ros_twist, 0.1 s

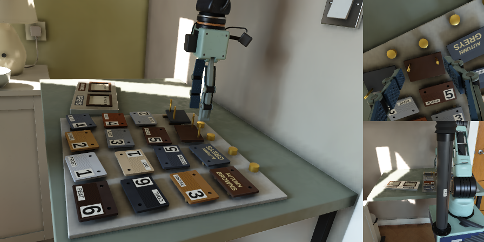R 597 -36 90, 0 0 -100, -31 -95 0, 76. Base. Camera 195 -588 319, 50 78 -37, 86 -50 11

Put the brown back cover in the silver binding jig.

twist: {linear: {x: -0.001, y: 0.005, z: -0.020}, angular: {x: 0.00, y: 0.00, z: 0.00}}
gripper: {position: 0.076}
cmd_vel: {linear: {x: 0.000, y: 0.000}, angular: {z: 0.00}}
